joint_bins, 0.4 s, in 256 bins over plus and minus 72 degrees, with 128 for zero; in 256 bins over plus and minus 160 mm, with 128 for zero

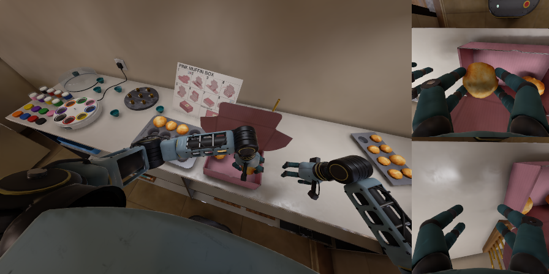R joints 3 52 -17 118 51 -80 -57, 429 -266 125, 24 17 -96, 0 99 17, 58, tips 18 -37 131, 19 37 131, -19 37 131, -19 -37 131. L joints 43 11 -68 102 41 -89 -15, 396 -76 150, 14 -26 -96, 0 97 -26, 46, tips 18 31 131, 19 -31 131, -19 -31 131, -19 31 131. Torso joints 883. Base. Head 18 55. Camera 122 21 693, 54 18 -82, 31 -95 0

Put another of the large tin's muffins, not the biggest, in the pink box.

128 128 128 128 128 128 128 132 128 128 128 128 128 128 128 128 128 128 128 128 122 124 121 109 121 146 122 99 128 128 128 128 128 128 128 128 128 128 128 128 128 128 128 128 128 128
